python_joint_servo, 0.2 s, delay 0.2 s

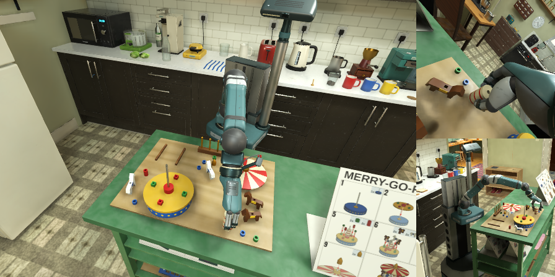R joints -30 36 67 41 0, 652 366 959, 0 0 -100, 86 51 0, 31, tips 15 22 124, 21 67 126, 4 68 126. Torso joints 468. Base. Camera 1016 508 1543, -67 -44 -60, -58 81 5
arm.servo_j([-0.532, 0.622, 1.161, 0.713, 0.001])
arm.gripper.move(0.031)
arm.move_thumb(0.015, 0.022, 0.124)
arm.move_index(0.021, 0.067, 0.126)
arm.move_middle(0.004, 0.068, 0.126)
torso.move(0.468)
base.move(0.000, 0.000, 0.000)

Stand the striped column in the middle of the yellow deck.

arm.gripper.move(0.013)
arm.move_thumb(0.016, 0.031, 0.123)
arm.move_index(0.021, 0.060, 0.123)
arm.move_middle(0.004, 0.064, 0.124)
